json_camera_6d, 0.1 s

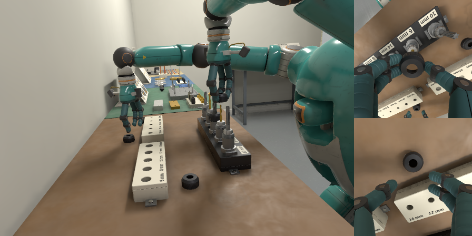R -159 25 880, 7 96 28, 29 -29 91, 51, tips 0 -35 145, 12 33 147, -12 33 147. L 122 -65 698, 7 96 27, -55 26 -79, 33, tips 0 25 145, 12 -25 146, -12 -24 147. Base. Camera 1175, -7 -96 -27
{"right": {"position": [-0.159, 0.025, 0.880], "rotation": [-0.955, -0.013, 0.297, 0.288, -0.288, 0.913], "gripper": 0.051, "thumb": [0.000, -0.035, 0.145], "index": [0.012, 0.033, 0.147], "middle": [-0.012, 0.033, 0.147]}, "left": {"position": [0.122, -0.065, 0.698], "rotation": [0.833, 0.092, -0.546, -0.549, 0.262, -0.793], "gripper": 0.033, "thumb": [0.000, 0.025, 0.145], "index": [0.012, -0.025, 0.146], "middle": [-0.012, -0.024, 0.147]}, "base": [0.000, 0.000, 0.000]}

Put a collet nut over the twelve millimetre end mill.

{"right": {"position": [-0.159, 0.025, 0.880], "rotation": [-0.955, -0.013, 0.297, 0.288, -0.288, 0.913], "gripper": 0.051, "thumb": [0.000, -0.034, 0.146], "index": [0.012, 0.033, 0.147], "middle": [-0.012, 0.033, 0.147]}, "left": {"position": [0.133, -0.065, 0.694], "rotation": [0.833, 0.090, -0.546, -0.548, 0.264, -0.794], "gripper": 0.018, "thumb": [0.000, 0.010, 0.140], "index": [0.012, -0.015, 0.144], "middle": [-0.012, -0.013, 0.144]}, "base": [0.011, -0.004, 0.000]}
